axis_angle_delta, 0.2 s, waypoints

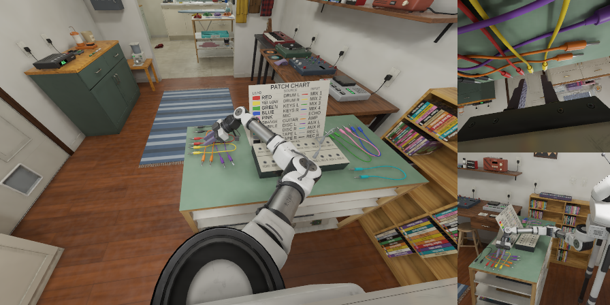R 817 36 815, -2 80 -61, -100 -2 0, 30. Base. Camera 248 -10 1356, 66 -8 -75, -12 -99 0

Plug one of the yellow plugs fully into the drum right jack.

position: 0.2 1.1 -0.7; rotation: -0.60 0.26 0.76 0.1; gripper: 2.3
base: 0.0 0.1 0.0
